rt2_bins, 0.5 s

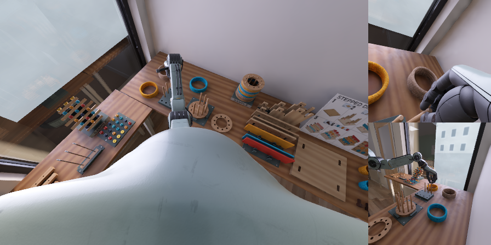R 800 176 1002, 2 0 -100, 94 34 2, 3, tips 19 45 149, 31 66 150, 8 68 149, -13 48 77. Base. Head 5 64. Camera 92 7 1712, 43 4 -90, 9 -100 0

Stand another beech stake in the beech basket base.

0 88 60 134 128 128 128 255 128 128 128 128 128 128 128 128 128 128 128 128 128 128 128 128 128
